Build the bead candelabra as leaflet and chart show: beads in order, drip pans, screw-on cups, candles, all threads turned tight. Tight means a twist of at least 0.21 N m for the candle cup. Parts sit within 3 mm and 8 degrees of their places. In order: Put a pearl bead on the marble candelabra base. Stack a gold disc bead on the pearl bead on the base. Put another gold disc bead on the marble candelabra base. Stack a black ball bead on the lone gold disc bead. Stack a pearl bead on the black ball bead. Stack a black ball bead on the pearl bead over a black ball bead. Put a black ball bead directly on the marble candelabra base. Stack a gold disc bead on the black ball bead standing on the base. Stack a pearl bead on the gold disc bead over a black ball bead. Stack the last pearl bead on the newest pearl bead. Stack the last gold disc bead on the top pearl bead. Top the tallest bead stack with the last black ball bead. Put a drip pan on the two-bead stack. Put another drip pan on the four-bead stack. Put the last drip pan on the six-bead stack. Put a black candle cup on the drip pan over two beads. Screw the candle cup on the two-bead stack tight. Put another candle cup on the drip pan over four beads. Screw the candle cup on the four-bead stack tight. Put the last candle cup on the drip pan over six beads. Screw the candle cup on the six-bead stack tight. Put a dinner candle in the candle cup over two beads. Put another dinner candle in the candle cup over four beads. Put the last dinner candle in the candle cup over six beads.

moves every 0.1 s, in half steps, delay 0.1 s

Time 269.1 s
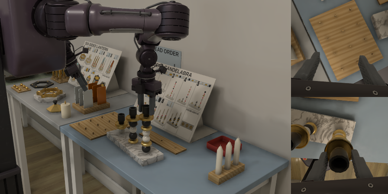C519 R504618559500600500587500450042e520522493 L433620642544590507516500401070e335526650

R500498498500394500500
R500498498500394500500
R500500498500394500500e501484506
R499500496500394500500
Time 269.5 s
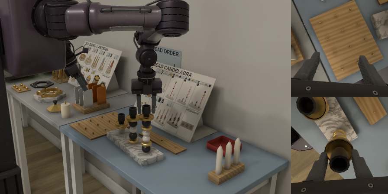C519 R504618559500600500596500529042e520519494 L433620642544590507516500401070e335526650

R500498498500394500500
R498498498500394500500e500482512
R500498498500394500500
R500500498500394500500
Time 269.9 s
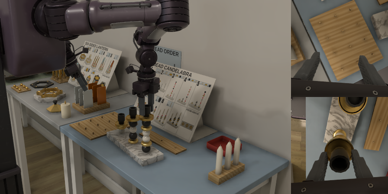C519 R504618559500600500544500590042e520516495 L433620642544590507516500401070e335525650

R500500498500394500500
R498498498500394500500e499482508
R498498496500396500500
R498498496500396500500
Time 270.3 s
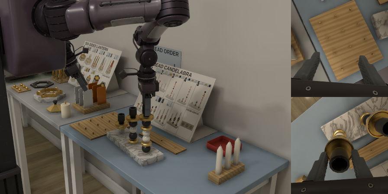C519 R504618559500600500465500593042e520513497 L433620642544590507516500401070e335526650

R500498498500394502500e500500500
R500500498500394502500
R499500496500394500500
R500498498502394500500e500504500
